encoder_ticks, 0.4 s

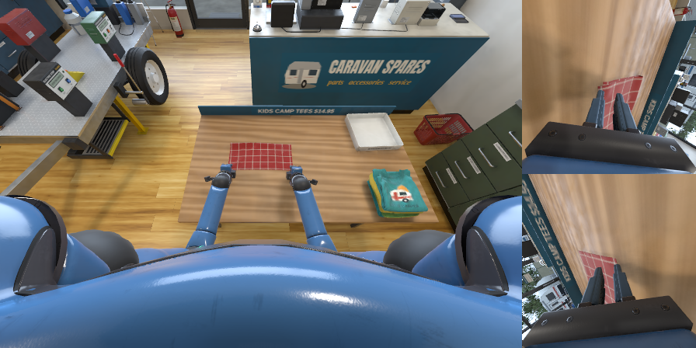R joints -8 -4 87 -9 -35 -76, 563 -172 40, 74 1 -67, -67 3 -74, 20. L joints -7 -2 85 -9 -35 -80, 576 173 38, 74 0 -67, 67 -4 74, 20. Torso joints 767. Base. Head 0 62. Camera 95 0 873, 47 0 -88, 0 -100 0
1962,1998,3041,1947,1644,1187,20,1966,2022,3010,1942,1651,1143,20,767,0,0,2048,2048,2754

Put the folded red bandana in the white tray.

1979,2012,3088,2016,1534,1063,27,1947,2033,3053,1918,1536,1220,27,767,0,0,2048,2048,2754
